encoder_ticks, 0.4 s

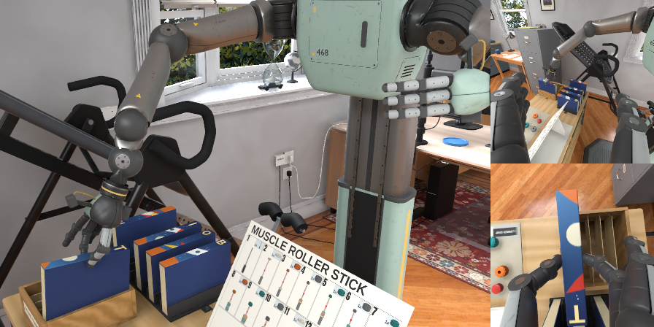R joints 83 24 -125 63 -37 -12 -128, 729 -258 934, 45 -8 -89, -15 -99 2, 23, tips 0 -21 144, 23 80 145, 0 19 146, -23 84 143. L joints -41 56 57 130 -57 52 143, 353 268 1318, 25 -95 -16, -97 -25 -5, 126, tips 0 76 145, 23 -74 147, 0 -74 147, -23 -74 147. Torso joints 919. Base. Camera 1181 652 1485, -69 -65 -33, -68 73 0
2993,2326,627,2765,1627,1908,594,23,0,-21,144,23,80,145,0,19,146,-23,84,143,1579,2684,2697,3530,1397,2640,3674,126,0,76,145,23,-74,147,0,-74,147,-23,-74,147,919,0,0,2048

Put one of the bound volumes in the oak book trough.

2909,2229,655,2520,1597,2048,514,8,0,3,133,23,81,144,0,-18,126,-23,88,140,1580,2683,2703,3533,1395,2642,3679,126,0,76,145,23,-74,147,0,-74,147,-23,-74,147,917,0,0,2048
